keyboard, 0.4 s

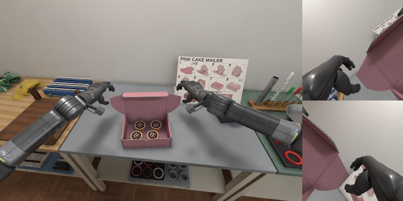R 157 431 530, -22 81 54, -31 -59 75, 51, tips 15 14 125, 24 80 125, 6 80 126, -10 40 66, -21 39 59. L -208 430 517, 18 81 56, -25 59 -77, 52, tips 15 -13 125, 24 -80 125, 6 -80 126, -10 -40 66, -21 -39 60. Base. Head -3 39. Camera 1381, 0 67 75, 100 0 0

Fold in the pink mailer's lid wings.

R> a12 f1 s8 q1 L> d12 f1 s7 e1 x1
